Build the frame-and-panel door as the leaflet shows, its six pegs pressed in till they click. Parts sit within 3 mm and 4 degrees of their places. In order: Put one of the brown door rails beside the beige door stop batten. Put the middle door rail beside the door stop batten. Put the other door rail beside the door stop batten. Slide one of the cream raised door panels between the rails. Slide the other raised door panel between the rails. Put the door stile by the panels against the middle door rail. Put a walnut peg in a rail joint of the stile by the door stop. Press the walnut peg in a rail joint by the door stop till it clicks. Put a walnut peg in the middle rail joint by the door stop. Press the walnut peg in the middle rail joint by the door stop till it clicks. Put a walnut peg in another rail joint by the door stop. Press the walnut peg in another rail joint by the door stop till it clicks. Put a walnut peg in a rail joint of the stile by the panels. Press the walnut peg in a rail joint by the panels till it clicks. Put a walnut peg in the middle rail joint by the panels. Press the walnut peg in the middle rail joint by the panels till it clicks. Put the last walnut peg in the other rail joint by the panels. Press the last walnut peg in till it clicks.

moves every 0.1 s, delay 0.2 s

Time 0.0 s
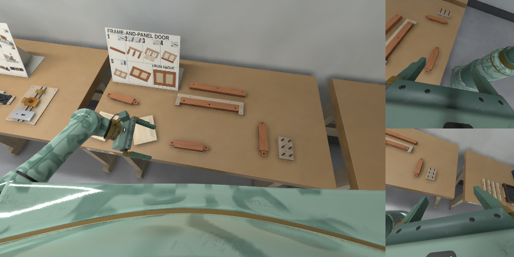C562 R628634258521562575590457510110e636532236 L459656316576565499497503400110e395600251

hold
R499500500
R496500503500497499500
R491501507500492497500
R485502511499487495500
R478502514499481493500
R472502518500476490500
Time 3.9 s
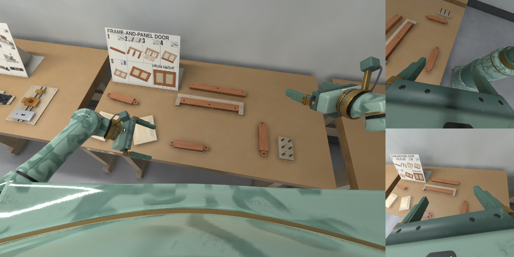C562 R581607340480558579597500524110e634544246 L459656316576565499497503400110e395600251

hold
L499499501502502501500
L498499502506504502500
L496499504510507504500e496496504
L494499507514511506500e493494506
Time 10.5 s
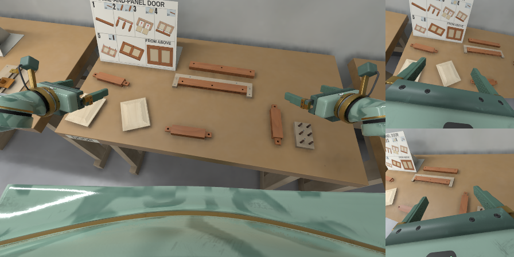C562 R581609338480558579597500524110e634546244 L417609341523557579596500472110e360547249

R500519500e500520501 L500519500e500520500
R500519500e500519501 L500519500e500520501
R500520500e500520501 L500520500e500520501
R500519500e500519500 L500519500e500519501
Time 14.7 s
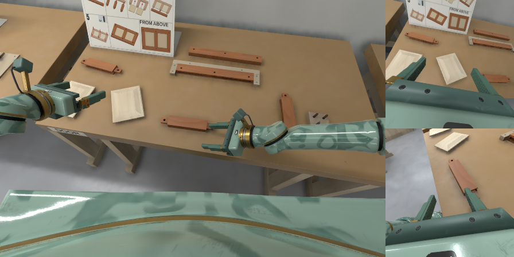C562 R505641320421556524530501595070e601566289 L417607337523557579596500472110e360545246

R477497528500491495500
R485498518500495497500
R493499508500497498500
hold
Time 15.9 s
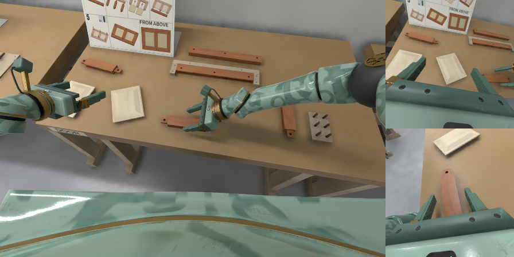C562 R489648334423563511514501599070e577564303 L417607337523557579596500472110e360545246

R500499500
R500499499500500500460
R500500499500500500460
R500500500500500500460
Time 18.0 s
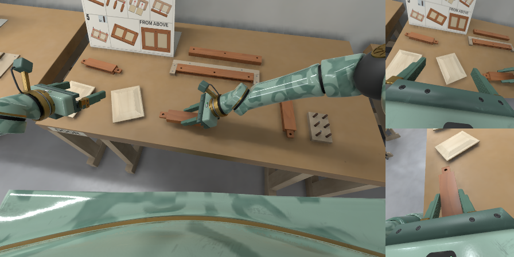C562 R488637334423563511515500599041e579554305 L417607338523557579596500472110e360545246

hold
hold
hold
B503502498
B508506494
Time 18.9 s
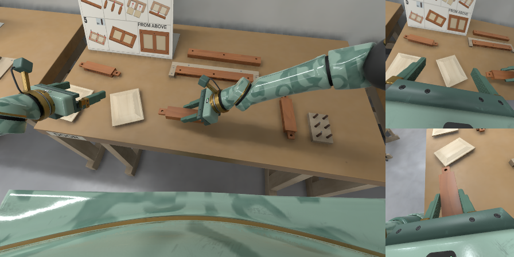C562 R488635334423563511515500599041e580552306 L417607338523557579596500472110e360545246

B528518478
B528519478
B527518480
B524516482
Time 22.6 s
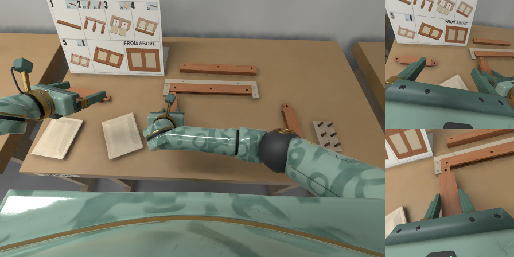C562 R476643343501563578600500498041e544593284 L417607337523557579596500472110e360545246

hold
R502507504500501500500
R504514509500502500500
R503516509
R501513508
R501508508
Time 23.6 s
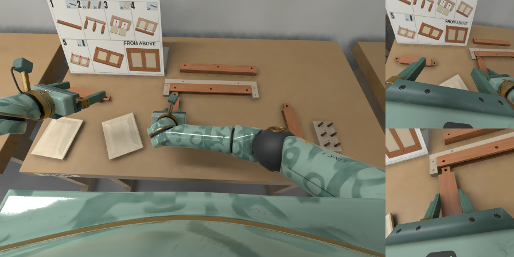C562 R477650349503563578600500497041e540591285 L417607337523557579596500472110e360545246

R500499514
R500499512
R500499509
R500499505
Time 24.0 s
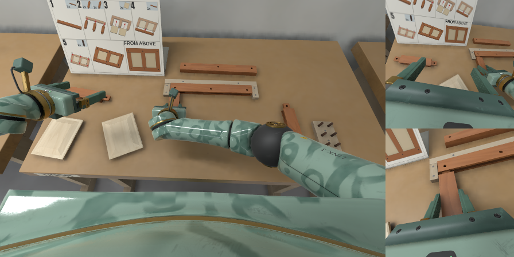C562 R477650354503563577600500497041e538589286 L417607337523557579596500472110e360545246

hold
R500499503501500500500
hold
hold
R500499501500500500519
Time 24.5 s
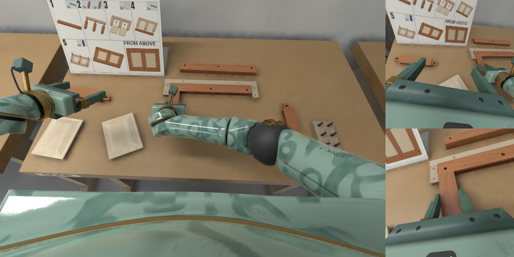C562 R477650356503563577600500497041e537588287 L417607338523557579596500472110e360545246

R500499499
hold
hold
hold
hold
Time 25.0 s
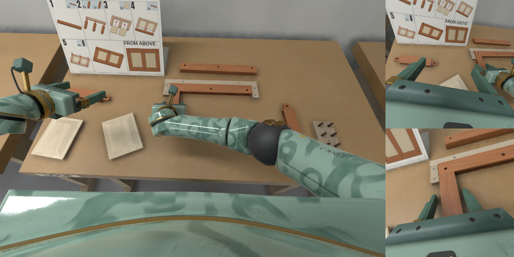C562 R477650355503563577600500497060e538588286 L417607337523557579596500472110e360545246

hold
R503483498
R507467495500501500500
R515463490501502500500
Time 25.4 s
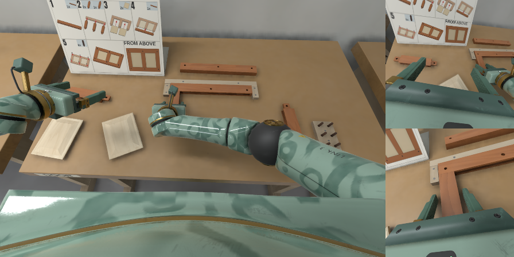C562 R478648355503563577600500497060e539588287 L417607337523557579596500472110e360545246

R523470485502502500510e533505501
R533479479502503500500
R541487473502505500500
R547495469502505499500
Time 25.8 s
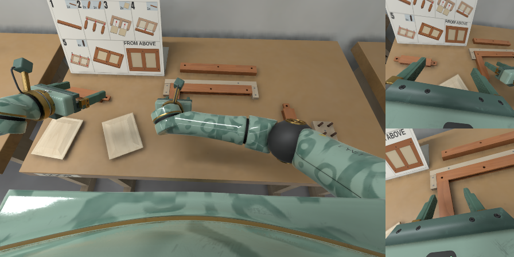C562 R487635349505562578600500494070e553591287 L417607338523557579596500472110e360545246

R549499468503505499500
R549501468503506499500
R549502468503506499500
R549502467503505499500
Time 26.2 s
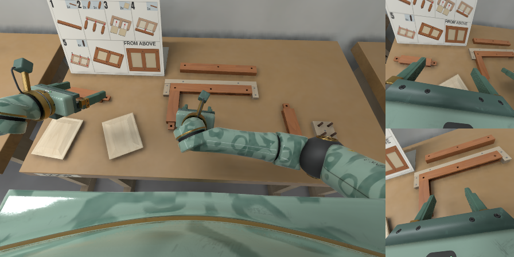C562 R506634337510559580599500487070e571597278 L417607338523557579596500472110e360545246

R549501467503505499500e542502474
R550501467503506499500e541498473
R550501468502506499500e540495472
R550502467502506499500
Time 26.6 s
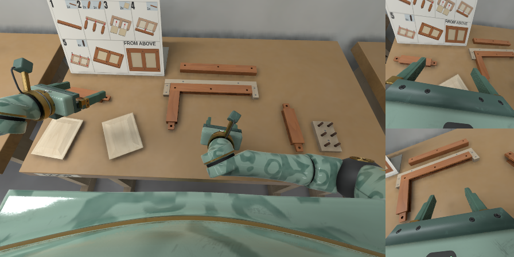C562 R526634324516556581598500480070e588598267 L417607337523557579596500472110e360545246

R549502467503506499500
R549502467503505499500
R548503468502505499500
R545506473502505499500
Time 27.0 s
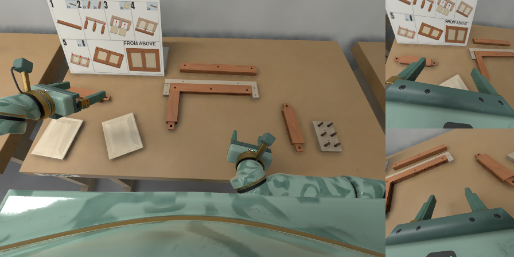C562 R547635310523553582596500473070e604594255 L417607338523557579596500472110e360545246

R541510478502505499500e524482484
R531513487
R519514496501502499500
R510512501
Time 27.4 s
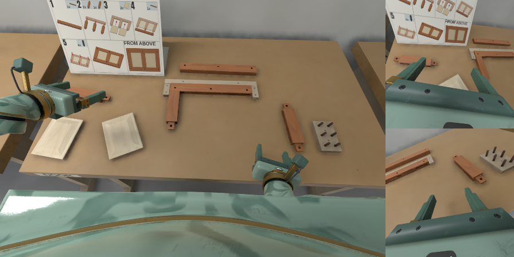C562 R563639301528551582595500468070e615586248 L417607337523557579596500472110e360545246

R504508501
R501503501
R500501501
hold
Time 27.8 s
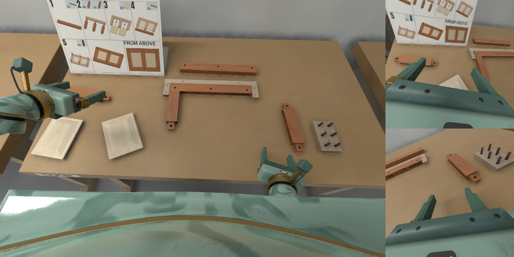C562 R566643301529550582594500467070e615586247 L417607337523557579596500472110e360545246

hold
R512498513498495501500
R524497526497491502500
R532496534496488501500
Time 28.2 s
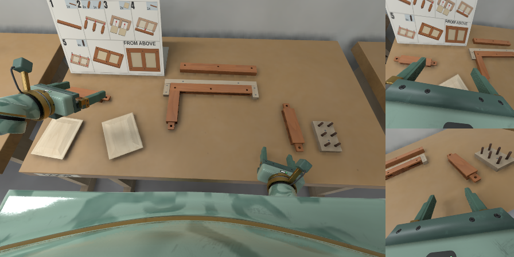C562 R567642303527551582595500469070e617584249 L417607338523557579596500472110e360545246

R531497533495488501500
R530496533495488501500
R529495532495488501500
R528496530495488501500
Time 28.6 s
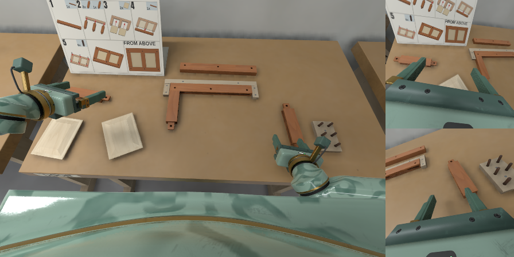C562 R580641318512556582599500485070e626567251 L417607337523557579596500472110e360545246

R526496528496489501500
R517497519498493501500
R508499509499496500500
hold
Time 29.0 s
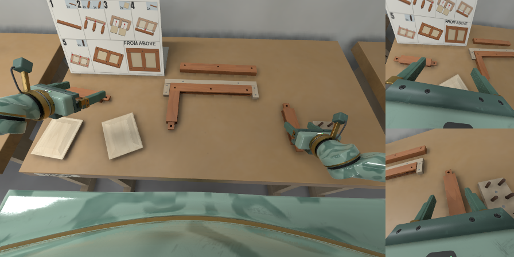C562 R590640329500560580600500500070e630557251 L417607337523557579596500472110e359545246

hold
R500500499
hold
R500501501
R499509505
R499518509
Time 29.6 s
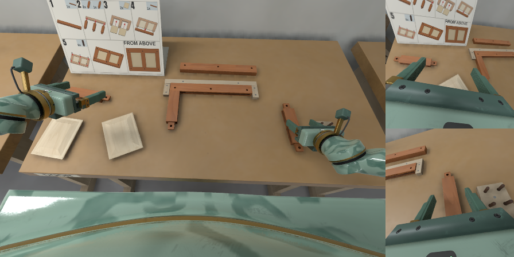C562 R590640329499561580600500501070e630557251 L417607337523557579596500472110e360545246

R499523510
R499522509
R499514505
R500505501499500500500
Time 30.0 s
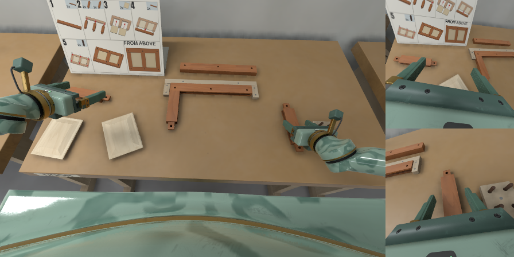C562 R590647333499561580600500501070e627563255 L417607337523557579596500472110e360545246

hold
R500499499500500500460
R499499499500500500460
R500499500500500500460
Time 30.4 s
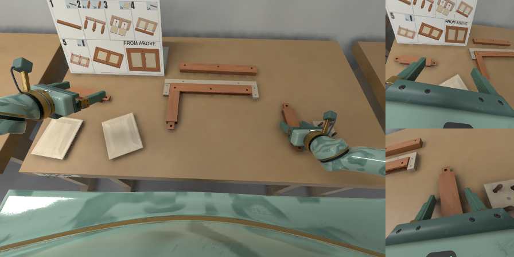C562 R590650334499561579600500501068e626564255 L417607337523557579596500472110e360545246

R500499500500500500490
R500500500500500500490
R500500500500500500490
hold
hold
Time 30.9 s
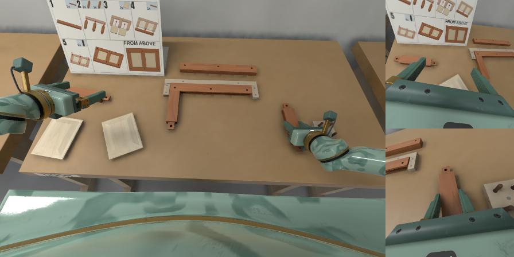C562 R590650334499561579600500501041e626564256 L417607337523557579596500472110e360545246

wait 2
R497484500
R493469500
R485467502e505484501
R476473503
R463483505500501500500
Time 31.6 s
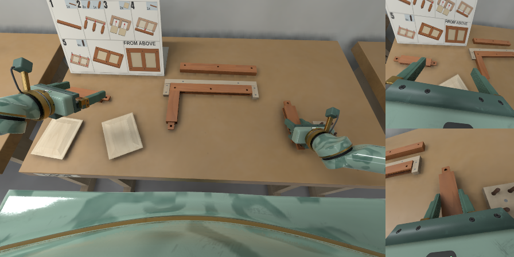C562 R588642334499561579600500501041e628559255 L417607337523557579596500472110e360545246

R453491505
R446499506501501500500
R444504506
R443506506500501500500e467530531
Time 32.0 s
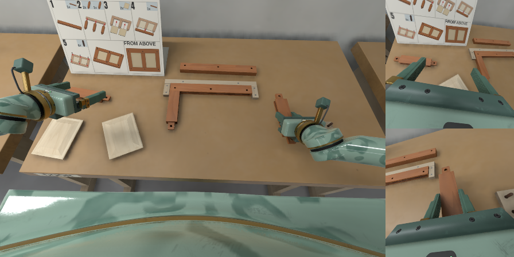C562 R572636336500561579600500500041e623565263 L417607338523557579596500472110e360545246

R443506506
R443506507500501500500
R444507506
R444507505500501501500
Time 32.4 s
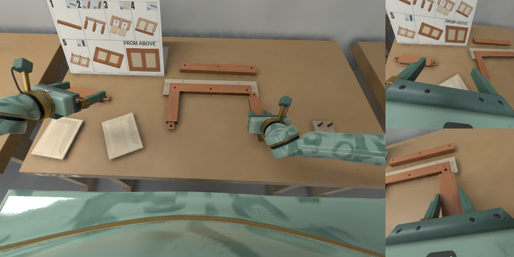C562 R548639338501561579600500499041e608578274 L417607337523557579596500472110e360545246

R444506505
R446506505500501500500e451520515
R451505505e454515513
R469503503e470508507
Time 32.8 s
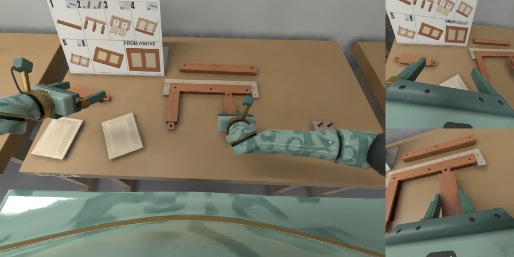C562 R525642341502561579600500497041e588588281 L417607337523557579596500472110e360545246

Re489503502
R500499499
hold
hold
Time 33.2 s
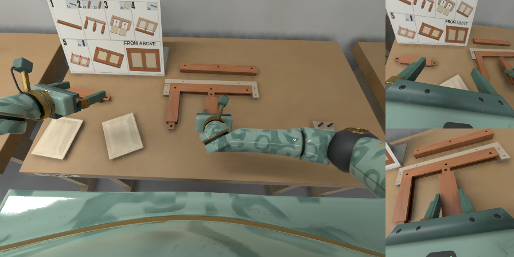C562 R514643342503561579600500496041e581590283 L417607338523557579596500472110e360545246

hold
hold
hold
hold
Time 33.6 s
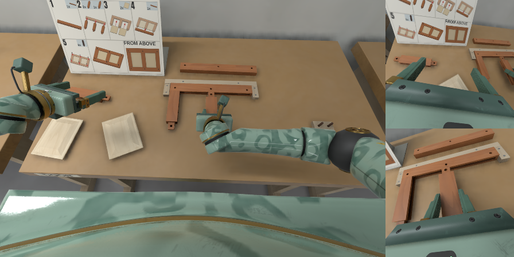C562 R514643342503561579600500497041e581590283 L417607337523557579596500472110e360545246

hold
hold
R501507502500501500500
R501514504
R500516506
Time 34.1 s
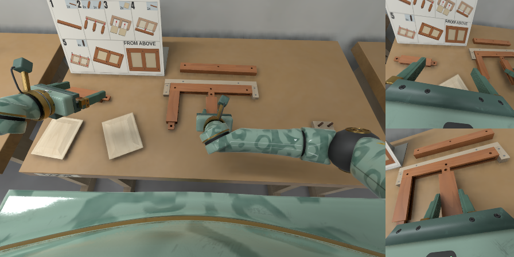C562 R514644342503561579600500496041e580590283 L417607337523557579596500472110e360545246

R500513506
R501508508
R501503509
R500500511
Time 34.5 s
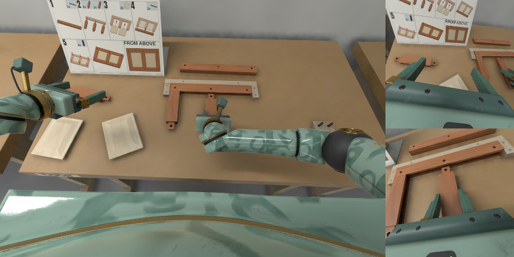C562 R514650345503561579600500496041e578591283 L417607337523557579596500472110e360545246

R500499512
R501499513
R501500513
R501500512
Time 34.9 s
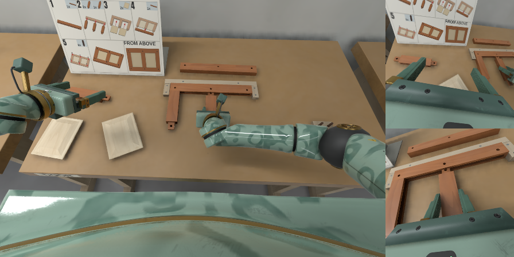C562 R515650350503561579600500496041e577590285 L417607337523557579596500472110e360545246

R501499509
R501499505
hold
hold
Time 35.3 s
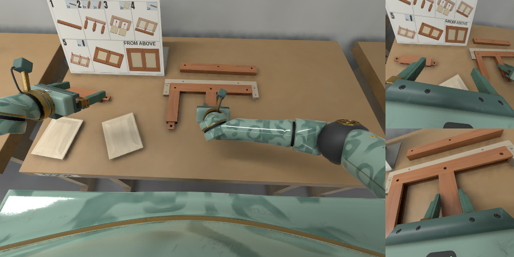C562 R515650354503562579600500496041e576588287 L417607338523557579596500472110e360545246

R500500502501501500500
hold
hold
R501499501500500500519
R501499500
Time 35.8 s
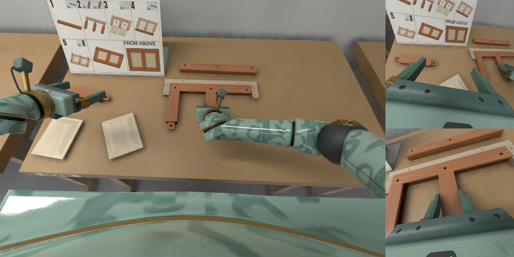C562 R515650354503561579600500496041e575589287 L417607338523557579596500472110e360545246

R500499499
hold
hold
hold
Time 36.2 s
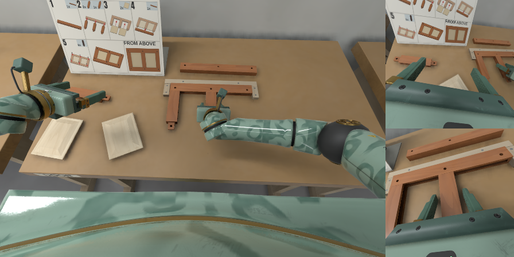C562 R515650354503561579600500496060e576589287 L417607337523557579596500472110e360545246

hold
hold
R501486499500499500510
R502472497501498500500e514490505
R504465494503495500500
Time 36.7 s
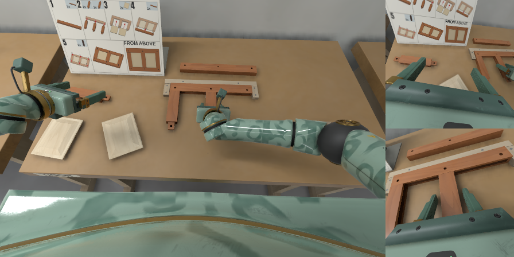C562 R515648353503561579600500496070e577588287 L417607337523557579596500472110e360545246

R506469490504491500500
R508480487506487500500
R509490485507486501500
R510498484507486501500
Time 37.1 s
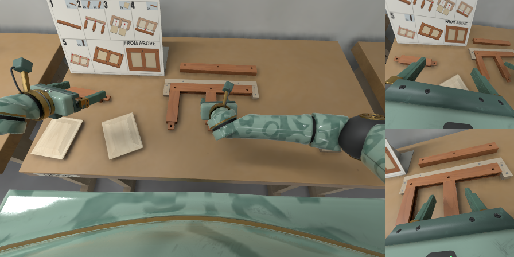C562 R517636350493557582600500508070e587583287 L417607337523557579596500472110e360545246

R508501485506487501500
R505502490503491501500
hold
hold
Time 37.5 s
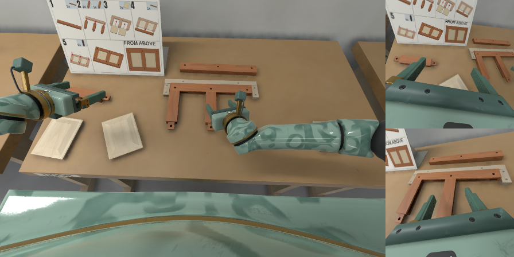C562 R520635344478550584597500525070e597579283 L417607337523557579596500472110e359545246

hold
hold
hold
B501501506
B503502516
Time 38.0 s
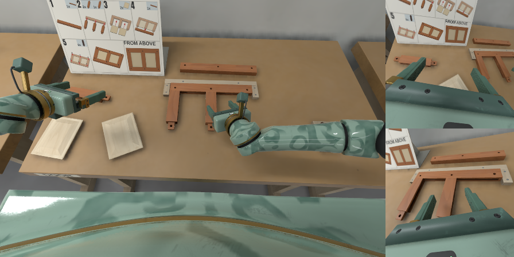C562 R520635344477550584597500526070e597579283 L417607337523557579596500472110e360545246

B504504529
B505505541
B506507551
B508508560
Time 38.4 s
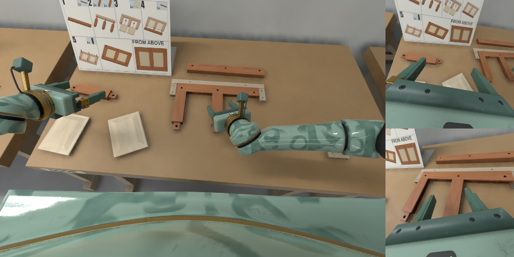C562 R520636344477550584597500526070e597579283 L417607337523557579596500472110e359545246

B508509568
B509509575
B509510579
B510511582
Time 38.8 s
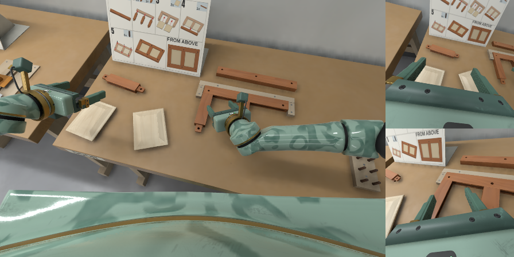C562 R520636344477550583597500526070e597579283 L417607337523557579596500472110e360545246

B510511582
B510510581
B509510576
B509510571
